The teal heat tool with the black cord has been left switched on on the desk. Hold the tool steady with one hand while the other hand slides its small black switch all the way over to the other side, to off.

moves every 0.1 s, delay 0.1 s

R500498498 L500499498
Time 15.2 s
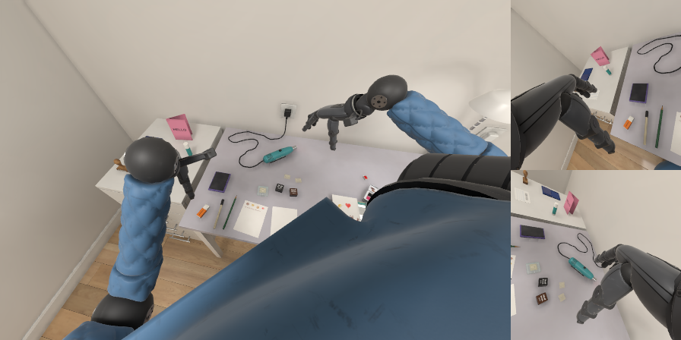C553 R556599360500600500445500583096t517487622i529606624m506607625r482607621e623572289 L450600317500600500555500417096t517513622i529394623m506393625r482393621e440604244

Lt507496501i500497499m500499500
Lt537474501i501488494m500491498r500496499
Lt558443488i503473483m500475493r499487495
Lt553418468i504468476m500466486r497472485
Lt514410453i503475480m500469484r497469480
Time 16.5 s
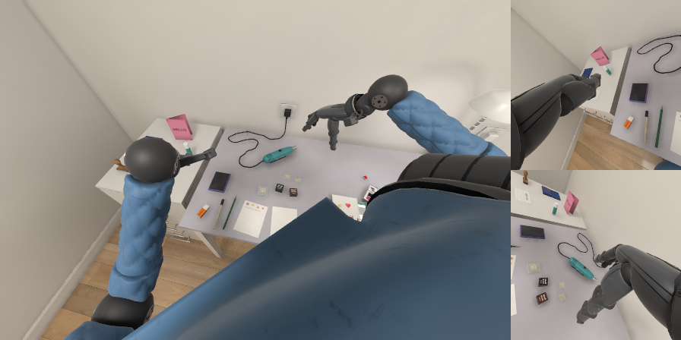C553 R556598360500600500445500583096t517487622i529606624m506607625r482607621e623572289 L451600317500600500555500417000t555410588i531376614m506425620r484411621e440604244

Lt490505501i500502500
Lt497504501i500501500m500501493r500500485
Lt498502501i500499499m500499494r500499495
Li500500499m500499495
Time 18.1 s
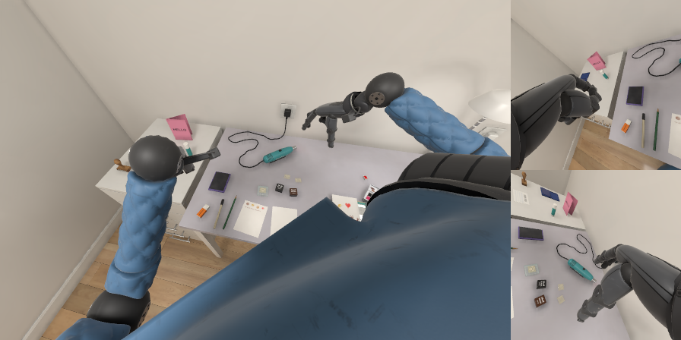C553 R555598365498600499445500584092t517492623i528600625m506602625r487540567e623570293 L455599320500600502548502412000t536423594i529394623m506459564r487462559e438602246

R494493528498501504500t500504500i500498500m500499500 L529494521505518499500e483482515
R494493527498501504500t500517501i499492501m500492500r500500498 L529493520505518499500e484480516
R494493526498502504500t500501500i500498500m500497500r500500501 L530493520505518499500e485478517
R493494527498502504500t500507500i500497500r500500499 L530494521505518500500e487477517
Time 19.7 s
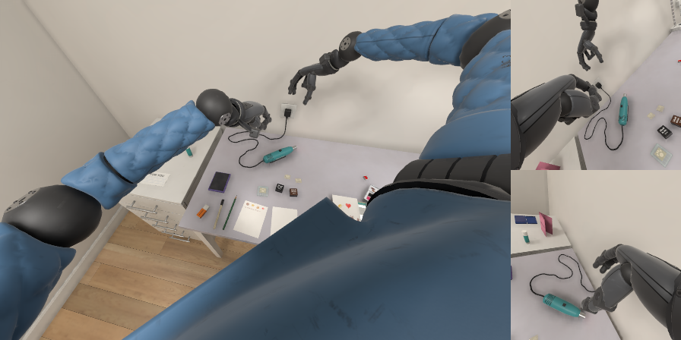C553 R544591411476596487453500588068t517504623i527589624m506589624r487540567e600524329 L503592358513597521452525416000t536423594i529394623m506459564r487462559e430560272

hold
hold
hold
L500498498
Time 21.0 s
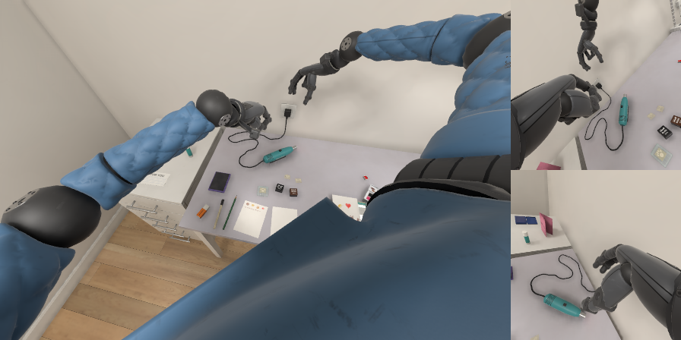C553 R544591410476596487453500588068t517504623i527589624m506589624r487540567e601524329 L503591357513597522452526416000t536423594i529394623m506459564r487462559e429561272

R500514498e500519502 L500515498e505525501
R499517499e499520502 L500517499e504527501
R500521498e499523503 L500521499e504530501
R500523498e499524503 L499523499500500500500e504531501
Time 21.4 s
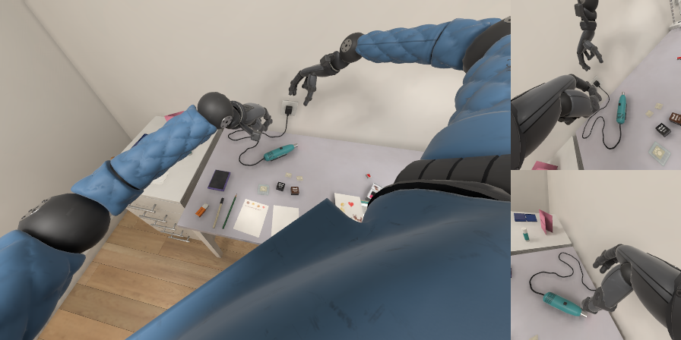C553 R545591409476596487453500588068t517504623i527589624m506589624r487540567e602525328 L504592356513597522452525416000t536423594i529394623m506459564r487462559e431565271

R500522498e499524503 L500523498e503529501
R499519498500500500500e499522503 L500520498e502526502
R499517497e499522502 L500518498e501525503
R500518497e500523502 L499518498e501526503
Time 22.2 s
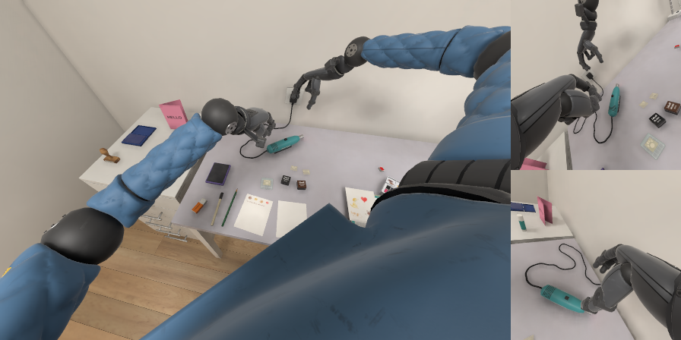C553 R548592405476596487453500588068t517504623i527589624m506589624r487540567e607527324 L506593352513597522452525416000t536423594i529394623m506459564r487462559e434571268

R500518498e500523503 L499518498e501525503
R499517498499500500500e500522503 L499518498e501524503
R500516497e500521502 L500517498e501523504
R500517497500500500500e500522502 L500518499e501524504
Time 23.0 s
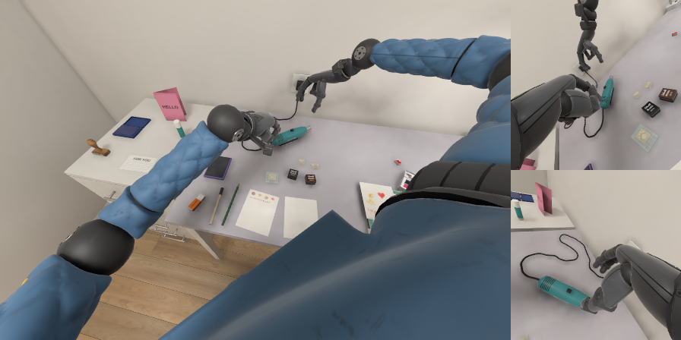C553 R551592400476596486453501588068t517504623i527589624m506589624r487540567e612530319 L510593347513597522452525416000t536423594i529394623m506459564r487462559e438576265

R500518498e501526501 L500519498e502527504
R499517497e501527501 L500518499e502526504
R500517497e501528501 L500517499e502525504
R500515497e502528500 L500515498e502525504
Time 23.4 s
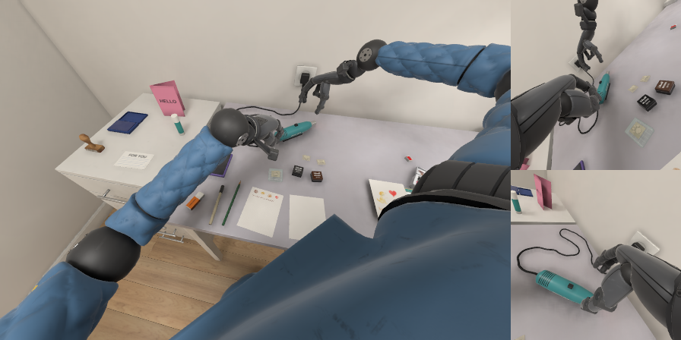C553 R553592396476596486453501588068t517504623i527589624m506589624r487540567e616533316 L512593343513597522452525416000t536423594i529394623m506459564r487462559e440578263

R500510497e502531500 L500511498e502524505
R500505497501500500500e501523500 L500506498e503517504
Re500508500 Le504508501
hold
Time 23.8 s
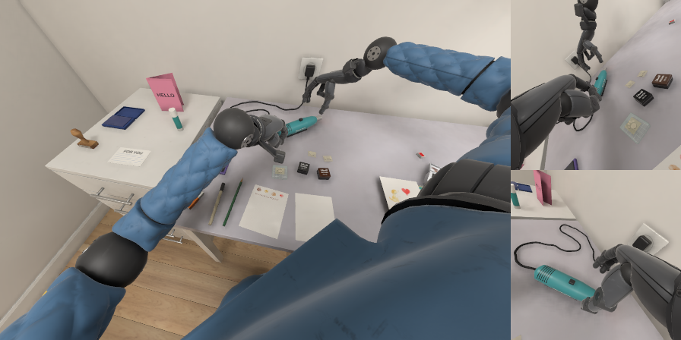C553 R556589393476596487453501588068t517504623i527589624m506589624r487540567e619539311 L515590340513597521452525416000t536423594i529394623m506459564r487462559e443580261

hold
hold
hold
R500515497 L500501499
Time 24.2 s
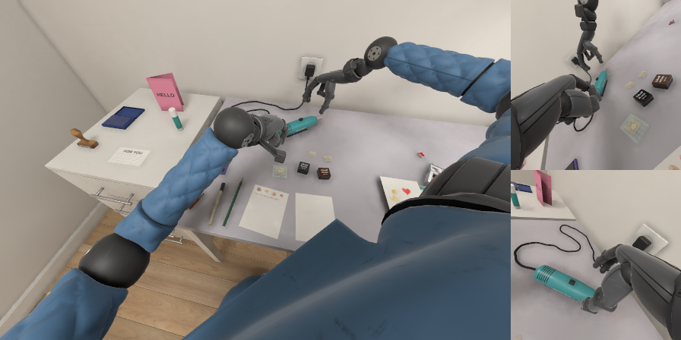C553 R555589393476596487453500588068t517504623i527589624m506589624r487540567e619539312 L515590340513597522452525416000t536423594i529394623m506459564r487462559e444581261

R499530496t500503500i500497500m500497500 L500501499e496496502
R500532496t500506500m500498500 L500501499e493493503
R499526497500500501500t500503500m500498500 L500500499e494493503
R499520496t500502500i500498500m500499500 L500501499e496495503
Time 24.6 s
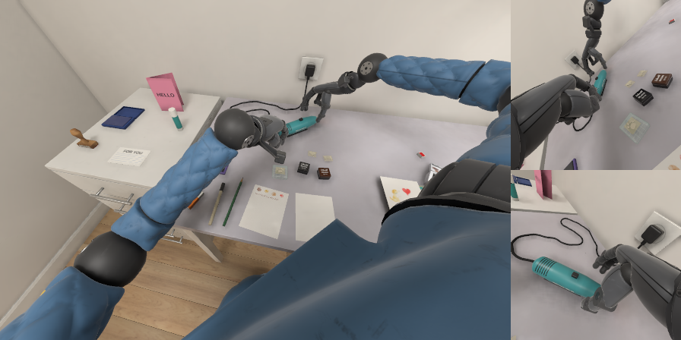C553 R555600393476596487453500588064t517507623i527587624m506587625r487540567e618536313 L515591340513597522452525416000t536423594i529394623m506459564r487462559e442579262

R499514496t500512499i499493500m500493499r500500499 L500501499e496495503
R499507497t500502500i500497500m500498500r500500501 L500500499
R500500498t500506500i500496500m500497500r500500499
Rt500496500i500501500r500500501
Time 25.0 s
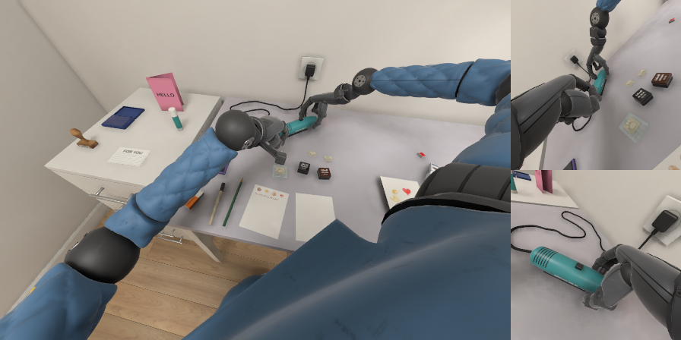C553 R555607392475596487453500588051t517515623i527582624m506583624r487540566e616534315 L515591340513597522452525416000t536423594i529394623m506459564r487462559e440577263

Rt500502500i500497500m500497500
Rt500507500i499492500m500492500
Rt500511500i499488500m500488500
Rt500502500i500496500m500495500
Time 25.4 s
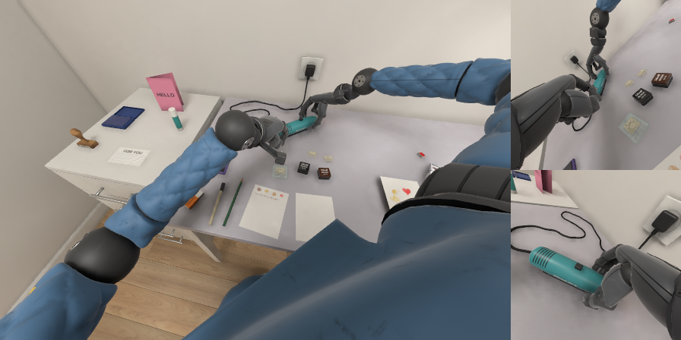C553 R555607393475596487453500588048t517515623i526579625m506580624r487540567e616534315 L515591340513597522452525416000t536423594i529394623m506459564r487462559e440577263

Rt500508499i500497500m500497499r500500498
Rt502520495i499492498m500493497r500500497
Rt503536488i499482495m500484494
Rt504534488i498480495m500484495r500500497
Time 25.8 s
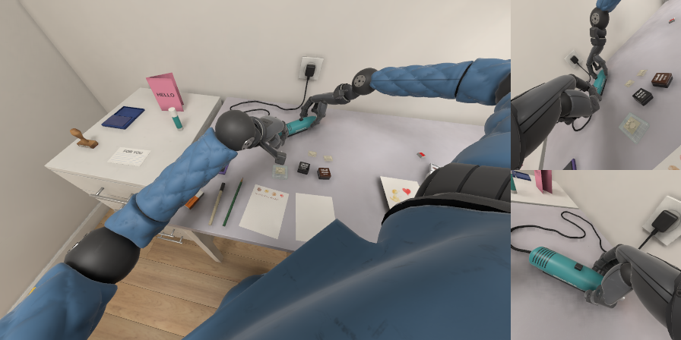C553 R555607392475596487453500588036t517521623i526574625m506573624r487540566e616534315 L515591340513597522452525416000t536423594i529394623m506459564r487462559e440577263

Rt504534487i498479494m500483494r500500497
Rt504533488i498480495m500483495
Rt504531489i499482495m500485495r500500497
Rt503527491i499484496m500487496r500500497
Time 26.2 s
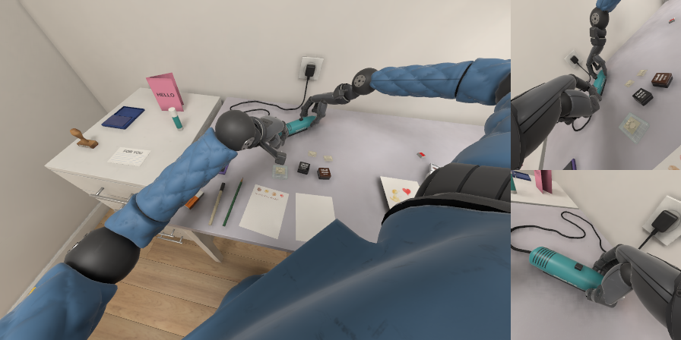C553 R555607393475596487453500588031t517525623i526573624m506572623r487540562e616534315 L515591340513597522452525416000t536423594i529394623m506459564r487462559e440577263

Rt503523493i499487497m500489497
Rt502520495i499489498m500491498r500501497
Rt502517496i499490498m500492498
R498498494t502515496m500493498 L500500500
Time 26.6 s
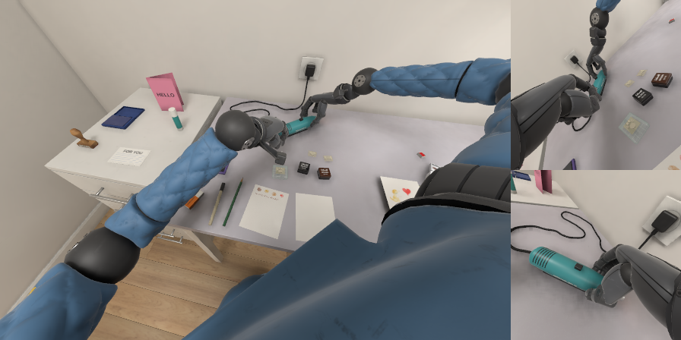C553 R555607393475596487453500588031t517524623i526573624m506572624r487541559e616534315 L515591340513597522452525416000t536423594i529394623m506459564r487462559e440577263

R493497488t502514497i499490498r500501499 L501501502e500495503
R490497483t502515496 L502503504e499492504
R489496483t502519495i499488497m500491497r500501499 L501503505e499492504
R489496483t502521494 L501503505e500492504
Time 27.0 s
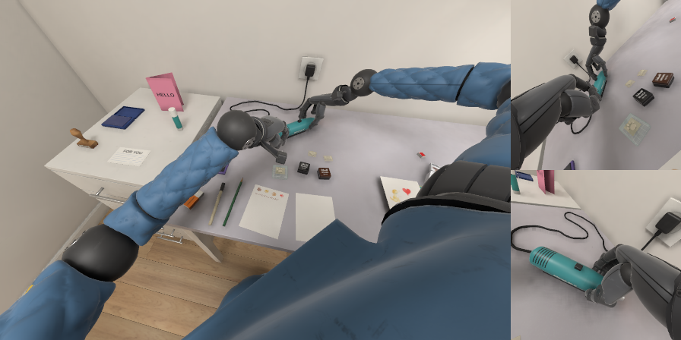C553 R552607389475596487453500588032t517523623i526573625m506572624r487542557e618536313 L516593341513597521452525416000t536423594i529394623m506459564r487462559e440576263

R489497483t502523494i499486497m500489497 L502503505e501492504
R489497482e504515494 L502503504e502493503
R489497482t502524493e503510495 L501503504e502493503
R489497483t502523493 L501503505e502493504
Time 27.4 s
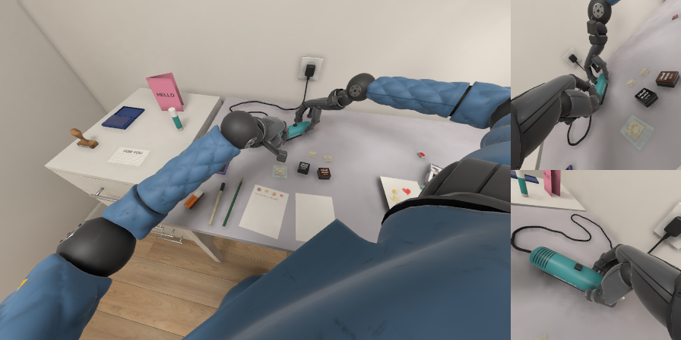C553 R547607383475596487453500588031t517524623i526572624m506571624r486542556e620545310 L516595344513597521452525416000t536423594i529394623m506459564r487462559e440573265

R489497484t502522494i499488497m500491497 L502503505e502493504
R490498484t502521495i499488498 L502503504e503493504
R489497483t502520495i499489498 L502502504e503493503
R489498483t502519495m500492498 L502503504e504493503
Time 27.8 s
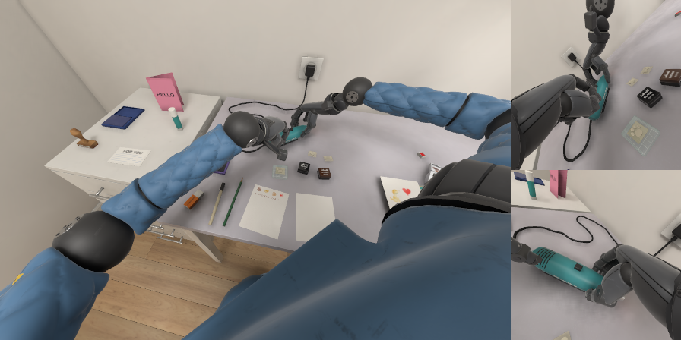C553 R542607377475596487453500588031t517523623i526572624m506571624r486542556e621550307 L517597347513597521452525416000t536423594i529394623m506459564r487462559e440569266

R489498484t502518496 L502503505e504493503
R489498484t502517496i499490498m500493498 L501503505e504493504
R489499484t502516496i499491498 L501504504e504493503
R492499487t502515496m500494498 L501502503e504495502
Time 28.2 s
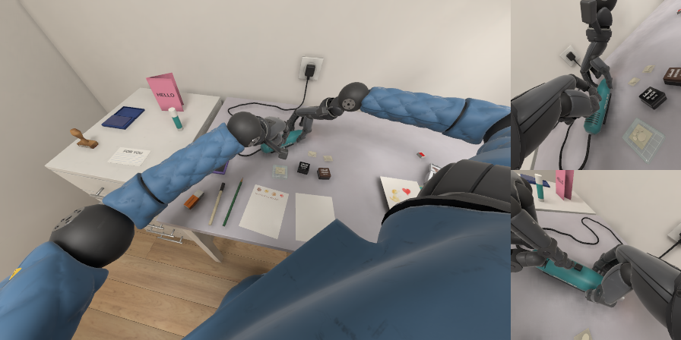C553 R537607370475596487453500588032t517523624i526572625m506571624r486542556e622551306 L518599350513597521452525416000t536423594i529394623m506459564r487462559e441567268

hold
hold
Rt501518496i499489498m500493498 L500498499
R500498498t501520495m500492498
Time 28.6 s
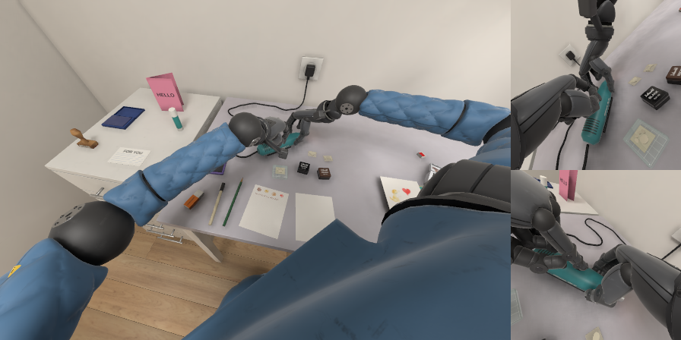C553 R535607367475596487453500588032t518523623i526572625m506571624r486542556e622551306 L519600351513597522452525416000t536423594i529394623m506459564r487462559e442565268

Ri499488498
Ri499488497 L501501500
Rt501519495 L502506502e504494503
L503510503e505491504
Rt501518496i499489498 L502509504e506493503
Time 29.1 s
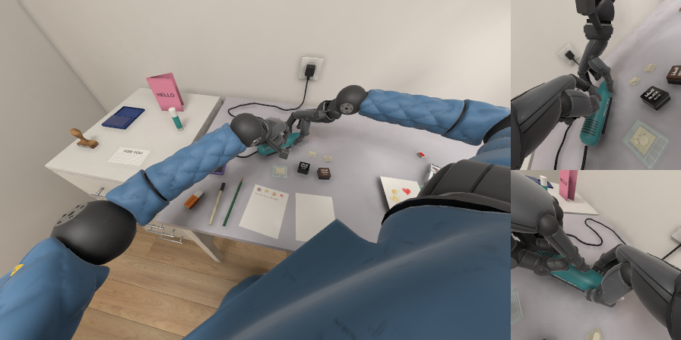C553 R535607368475596487453500588032t518524623i526572625m506571624r486542556e622551306 L519601352513597521452525416000t536423594i529394623m506459564r487462559e443564269

L501505501e504496502
L498501499i500497498e500496501
L496500497i500496498e497496500
Rt500516496m500493498 L495500496i500496497
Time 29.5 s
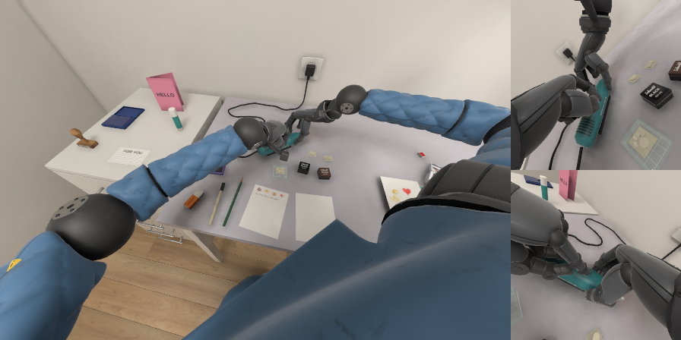C553 R535607367475596487453500588032t518524623i526573625m506571624r486542556e622551306 L520604353514597522452526416000t536423594i529393623m506459564r487462559e443562270

Rt500515496i499489498 L494500496i500496497
Ri499490498 L494499497i500497497
Rt499514497 L494499497i500497497
Rm500494498 L494499497i500499497
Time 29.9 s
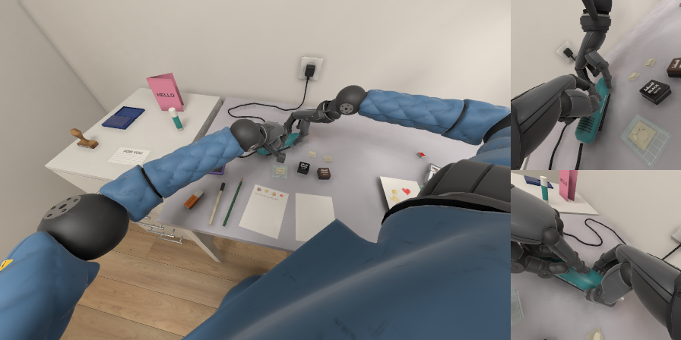C553 R535607367475596487453500588032t518524623i526573625m506571624r486542556e622551307 L518605352514597522452526416000t536423594i530389621m506459564r487462559e441562269

L495498496i500499497
L494498496i500500497
L495498497i499506500
Li499505502
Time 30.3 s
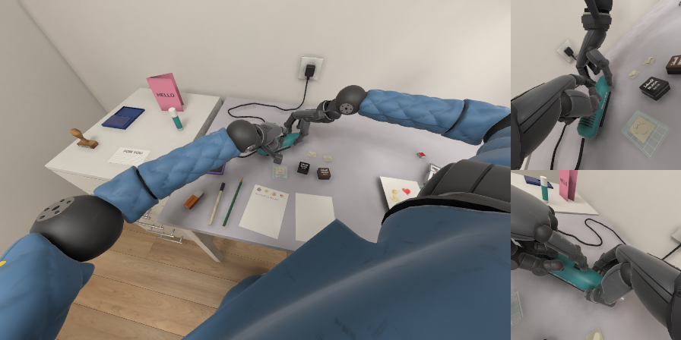C553 R535607367475596487453500588032t518523624i526573625m506571624r486542556e622551307 L516605351513597522452525416000t536423594i530384616m506459564r487462559e439562269

Li499505503
Li499505503
Li499505503
Li499506503
Rt499515496 Li499506504
L500498499
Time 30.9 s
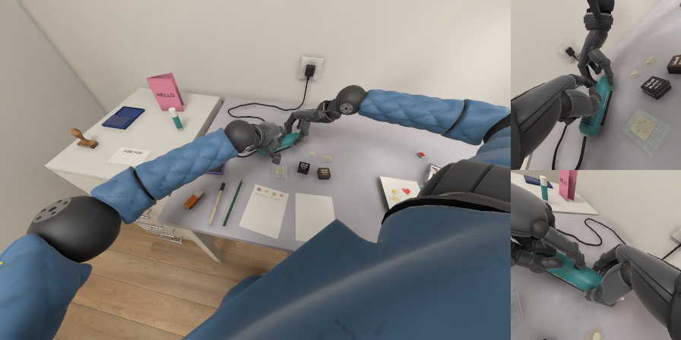C553 R535607368475596487453500588032t518523624i526573625m506571624r486542556e622551307 L516604351514597522452526416000t536423594i530387618m506459564r487462559e438562269

L501494500i499506503
L504493502i499506503
Rt498516496i499489498m500493498 L509495505i499505502
Rt499517496 L509499504i500504502
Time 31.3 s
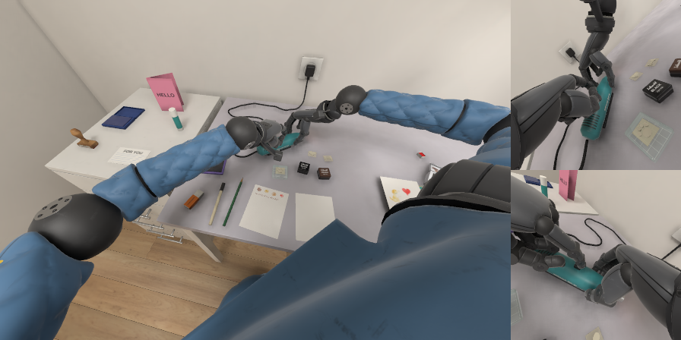C553 R535607368475596487453500588032t517523623i526573625m506571624r486542556e622551307 L517603352514597522452525416000t536423594i529392621m506459564r487462559e439561269

L505504501i500501500
L502506499i500497499
Rt499516496 L500506499i500496499
L500504499
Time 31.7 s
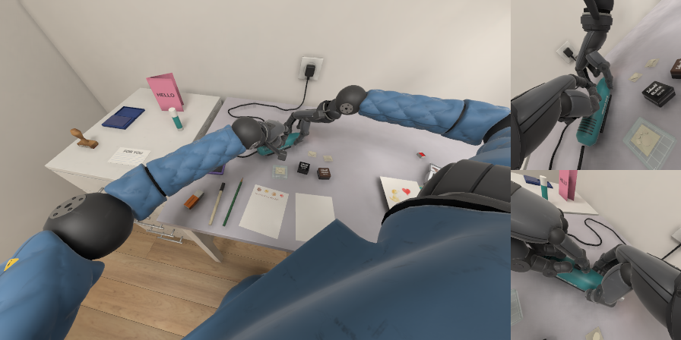C553 R535607368475596487453500588032t517524623i526573625m506571624r486542556e622551307 L519605354513597522452525416000t536423594i529394622m506459564r487462559e443562270

Li500497499
hold
L500501498
hold
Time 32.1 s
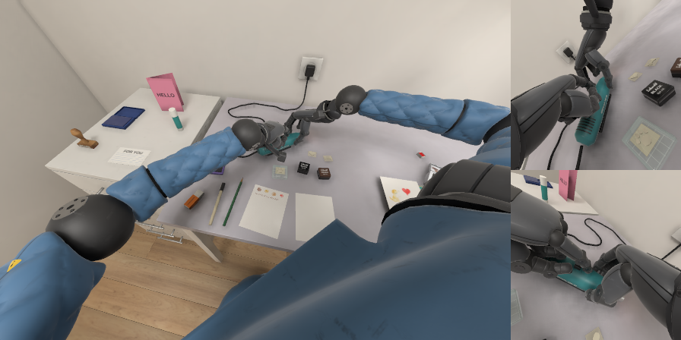C553 R535607368475596487453500588032t517523623i526573625m506571624r486542556e622551307 L519606354514597522452526416000t536423594i530389620m506459564r487462559e443562270

L499500497
L497501496
L496501496i500502501
L495501495
L494500495i500505502
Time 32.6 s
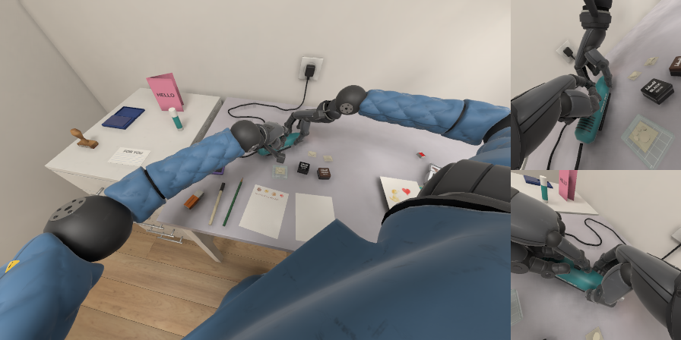C553 R535607368475596487453500588032t517523623i526573625m506571624r486542556e622551307 L518606353514597522452526416000t536423594i530386619m506459564r487462559e442563269

L494500496
L494500496i499507503
L493500496
L493500496i499508503
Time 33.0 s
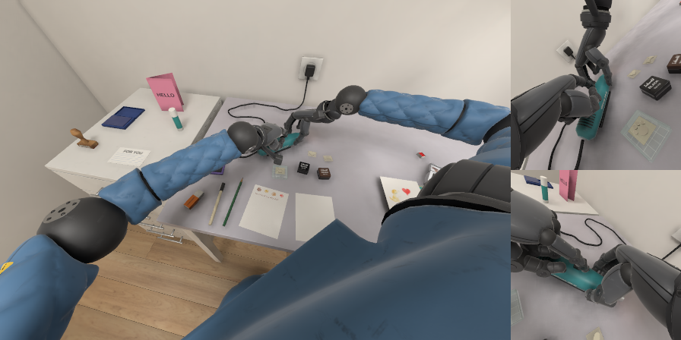C553 R535607367475596487453500588032t517523623i526573625m506571624r486542556e622551307 L517606352514597522452526416000t536423594i530385619m506459564r487462559e440563269

L493500496i499509503
hold
L496500498i499511504
L496500498500499501500
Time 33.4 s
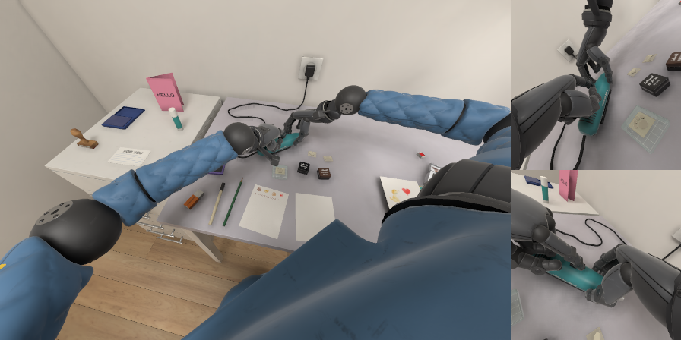C553 R535607367475596487453500588032t517523623i526573625m506571624r486542556e622551307 L515606351514597522451526417000t536423594i530385619m506459564r487462559e438564268

hold
Li499512504
L499498500i499513505
L503494502
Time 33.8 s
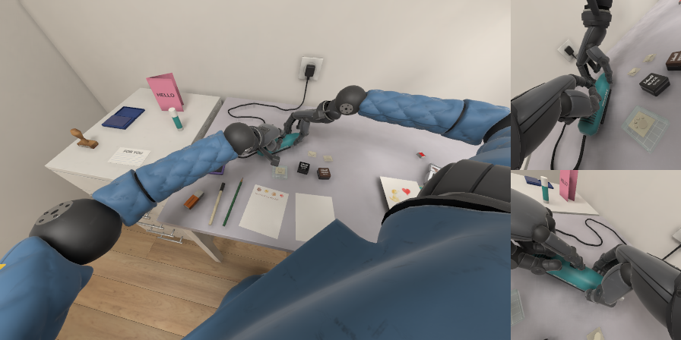C553 R535607367475596486453500588032t517523623i526573625m506571624r486542556e622551307 L515606351513597522452526416000t536423594i530386619m506459564r487462559e438564268

L504488498i499514505e503491504
L501481488
R505498503 L498477481i499508502
R510497510 L497476480i500499499
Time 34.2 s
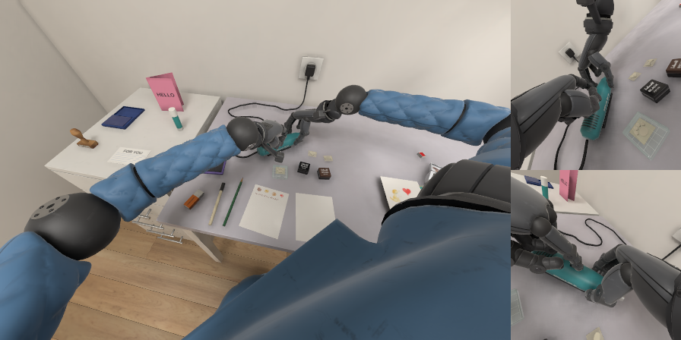C553 R535607367475596487453500588032t517523623i526573625m506571624r486542556e622551306 L517602351513597522452525416000t536423594i529395623m506459564r487462559e437560269

R514497515 L497477481i501493498e486486500
R515497518t500515497i500491498 L496477481i501490497e485478501
R515497517 L496477480e486480500
R515497517 L496477481e487483500
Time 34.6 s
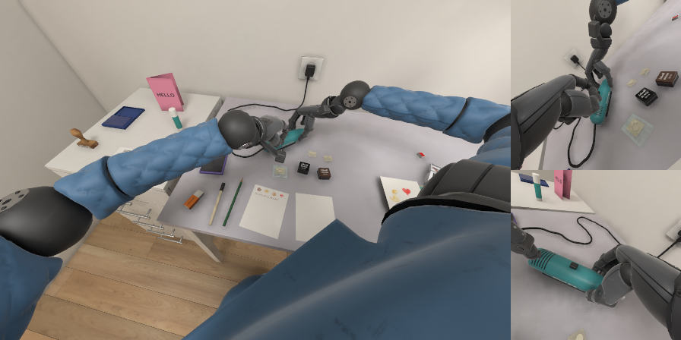C553 R540607374475596486453500588032t515523623i526572625m506571624r486542556e622550307 L515591342513597522452526416000t536423594i529394622m506459564r487462559e430555269

R515498517t502515497e496484508 L495476482i500498499e487477500
R515498517i500493499m500494498 L495477482e488476499
R515498516t502514497 L496482486
R516498516 L498491493
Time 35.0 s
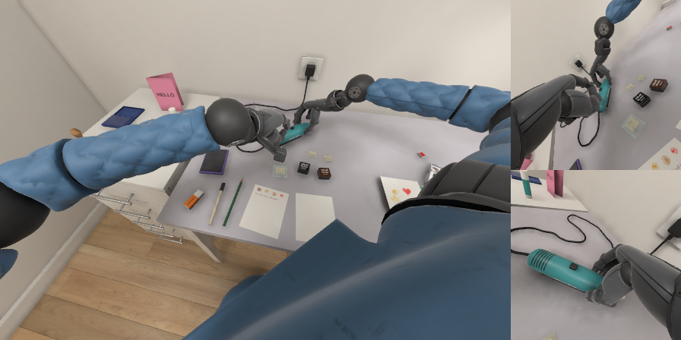C553 R547607382475596486453500588032t515523624i526572625m506571624r486542556e620545310 L513582334513597522452526416000t536423594i530390621m506459564r487462559e424545268

R516498516
R516499516t502513497
R512499512
hold
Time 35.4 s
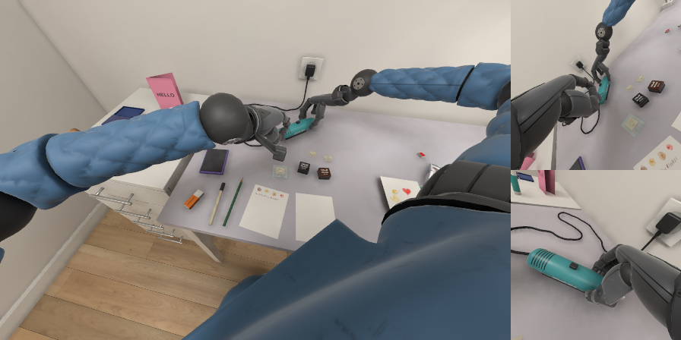C553 R554607391475596486453500588032t516523623i526572625m506571624r486542556e617535315 L512580333513597522452526416000t536423594i530390620m506459564r487462559e423544268

Rt502515497i500492498
Rt502516497i500491498m500493498
hold
Rt501508498i500496499m500496499
Rt500500499i500500501m500500501
Rt500499500i500501500m500501500
Rt500498500i500502500m500502500
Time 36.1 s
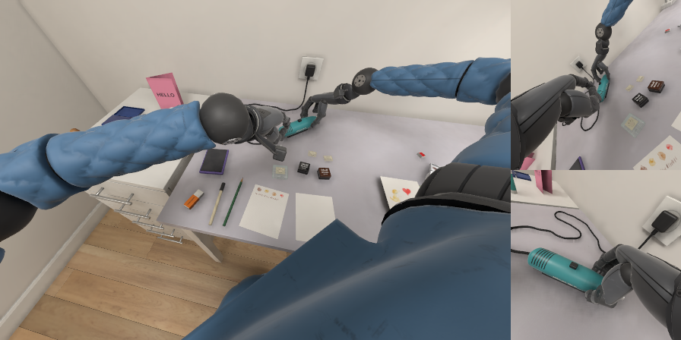C553 R555607392475596487453500588034t516522623i526573625m506572625r486542556e616533315 L512580333513597522452525416000t536423594i530390620m506459564r487462559e423544268

Rt500498500i500502499m500502499
Rt500498500i500503500m500503500
Rt500492500i501508500m500508500r500499504
R500497498t501490500i501510500m500510500r500498506
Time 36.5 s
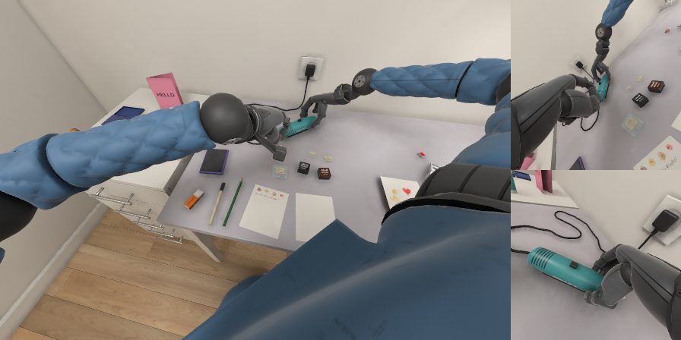C553 R555607392475596487453500588038t516520623i526575625m506574624r486542556e616534315 L512580332513597522452525416000t536423594i530390620m506459564r487462559e423544268

Ri501507500r500497507
Rr500499506
Rr500500504
Rr500501503
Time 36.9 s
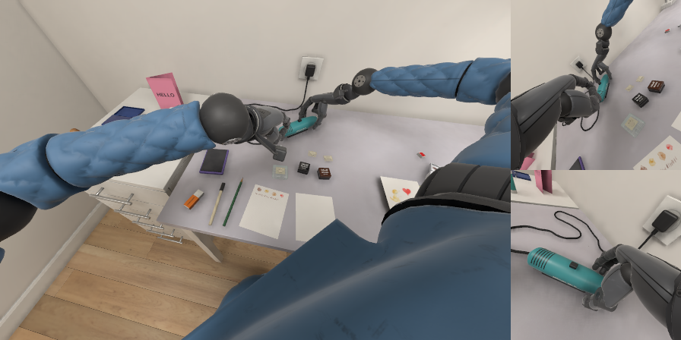C553 R555607392475596487453500588057t517510623i527584625m506584624r487540564e616533315 L512580332513597522452525416000t536423594i530390620m506459564r487462559e423544268

R500493497t500495500i500504499m500504500
R501486497t500490500i501510499m500510500r500500501
R502477498t500485500i501514500m500515500
R503468498t500483499i501514500m500517500
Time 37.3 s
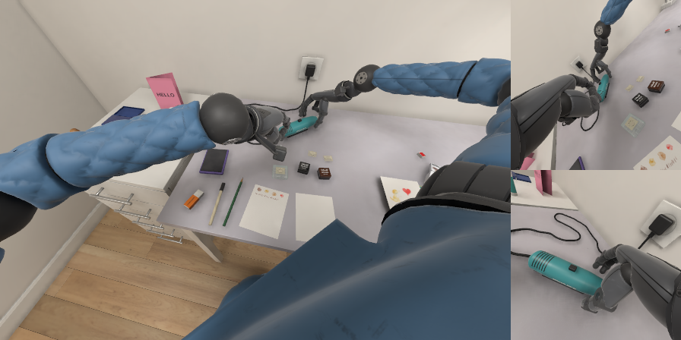C553 R555604393475596487453500588070t517504623i528590624m506590624r487540567e617534314 L512580332513597522452525416000t536423594i530390620m506459564r487462559e423544268

R503462497t500486499i501511500m500514500
R503461494m500509500
R503462491i500505499
R502464487
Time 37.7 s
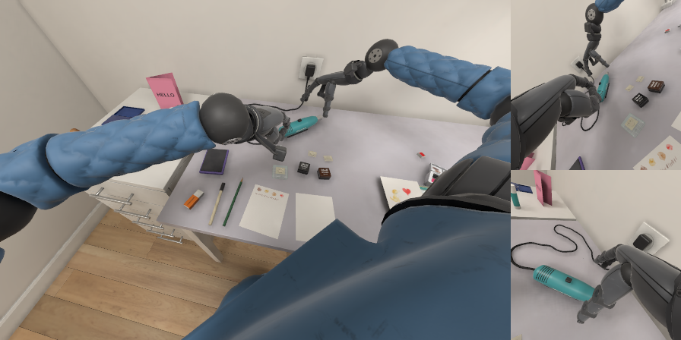C553 R556588392475596487453500588096t517487622i529604624m506606625r487540567e620543311 L512580332513597522452525416000t536423594i530390620m506459564r487462559e423544268

R501464485
R500464485
R500472489
R500487494
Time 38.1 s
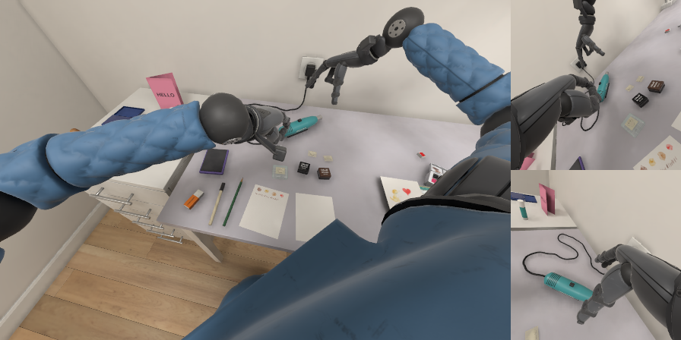C553 R557573387475596487453500588096t517487622i529606623m506607625r487540567e620549309 L512580332513597522452525416000t536423594i530390620m506459564r487462559e423544268

R500496497
hold
hold
hold
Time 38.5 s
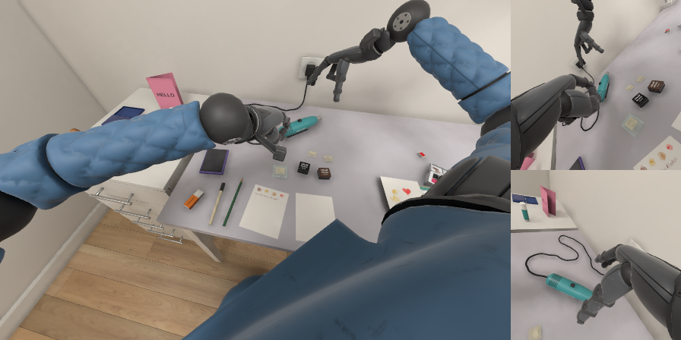C553 R557571386475596487453500588096t517487622i529606623m506607625r487540567e620549309 L512580332513597522452525416000t536423594i530390620m506459564r487462559e423544268

hold
hold
hold
hold
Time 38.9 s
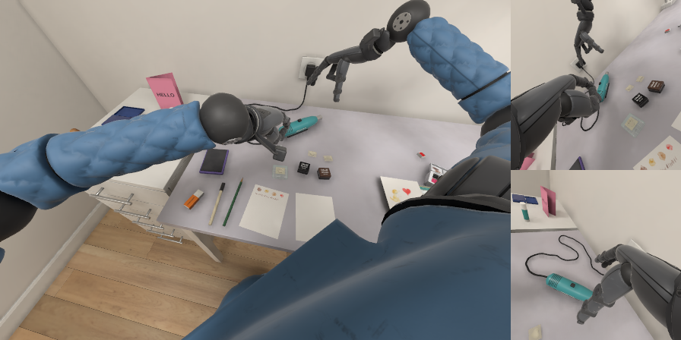C553 R557571386475596487453500588096t517487622i529606623m506607625r487540567e620549309 L512580332513597522452525416000t536423594i530390620m506459564r487462559e423544268

done
